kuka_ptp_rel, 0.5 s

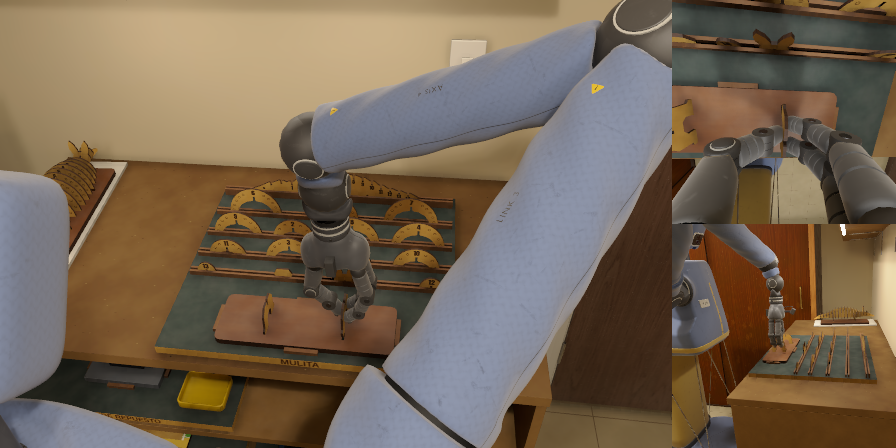R joints 131 33 -127 130 -64 17 -90, 588 -182 81, 1 -8 -100, -1 -100 8, 0, tips 0 -11 175, 15 10 177, -15 9 177. Torso joints 586. Base. Camera -147 -307 905, 75 14 -65, 14 -99 -4

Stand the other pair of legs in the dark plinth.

PTP_REL {A1 -1.71, A2 0.65, A3 1.08, A4 -0.72, A5 -0.84, A6 0.45, A7 -1.70}
SET_torso({t1 1.1})
